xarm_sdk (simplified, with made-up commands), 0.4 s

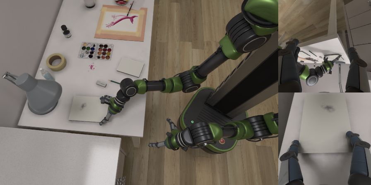R 578 -623 19, 36 -58 -73, -82 -57 5, 126, tips 0 -78 144, 12 65 149, -12 82 143. L 514 -285 100, -9 -55 -83, 100 -8 -6, 126, tips 0 75 146, 12 -74 147, -12 -75 146. Camera 709 -269 982, -32 -24 -92, -59 81 -1
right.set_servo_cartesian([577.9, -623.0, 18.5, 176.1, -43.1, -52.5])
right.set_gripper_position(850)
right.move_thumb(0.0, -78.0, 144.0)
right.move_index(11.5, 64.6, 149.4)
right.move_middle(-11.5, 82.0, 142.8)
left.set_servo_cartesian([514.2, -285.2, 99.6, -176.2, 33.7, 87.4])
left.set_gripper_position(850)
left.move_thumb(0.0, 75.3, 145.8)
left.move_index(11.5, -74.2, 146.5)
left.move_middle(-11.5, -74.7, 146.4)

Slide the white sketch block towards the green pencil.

right.set_servo_cartesian([539.5, -560.0, 17.3, 175.9, -42.9, -52.4])
right.set_gripper_position(806)
right.move_thumb(0.0, -71.0, 147.1)
right.move_index(11.5, 66.8, 148.7)
right.move_middle(-11.5, 66.3, 149.7)
left.set_servo_cartesian([514.3, -285.3, 99.3, -176.2, 33.7, 87.4])
left.move_index(11.5, -74.5, 146.9)
left.move_middle(-11.5, -74.3, 146.6)
